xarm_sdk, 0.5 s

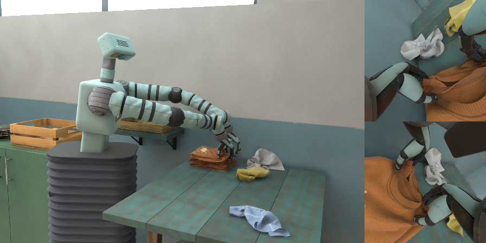R 627 42 862, -22 10 -97, 97 9 -21, 36, tips 13 15 104, 18 64 105, 3 64 105. L 681 155 863, -22 10 -97, -98 0 22, 35, tips 13 -15 105, 18 -63 105, 3 -63 105. Base. Camera 351 -1637 1324, 3 99 -16, 100 -3 3
right.set_servo_cartesian([627.1, 41.9, 861.7, -168.0, -6.8, 93.6])
right.set_gripper_position(382)
right.move_thumb(12.7, 14.8, 104.5)
right.move_index(17.8, 63.5, 105.4)
right.move_middle(3.5, 63.6, 104.8)
left.set_servo_cartesian([681.3, 155.4, 863.4, 167.3, 5.7, -91.4])
left.set_gripper_position(373)
left.move_thumb(12.6, -15.3, 104.6)
left.move_index(17.8, -63.3, 105.1)
left.move_middle(3.4, -63.2, 105.5)
base.move(0.0, 0.0, 0.0)

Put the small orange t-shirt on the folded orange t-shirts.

right.set_servo_cartesian([632.9, 42.1, 860.9, -169.8, -5.7, 93.9])
right.set_gripper_position(380)
right.move_thumb(12.5, 14.8, 104.0)
right.move_index(17.9, 63.7, 105.5)
right.move_middle(3.5, 64.5, 104.6)
left.set_servo_cartesian([686.8, 154.3, 862.2, 169.6, 4.3, -91.2])
left.set_gripper_position(376)
left.move_thumb(12.4, -15.4, 104.6)
left.move_index(17.8, -63.1, 105.1)
left.move_middle(3.4, -63.0, 105.4)
base.move(0.0, 0.1, 0.0)
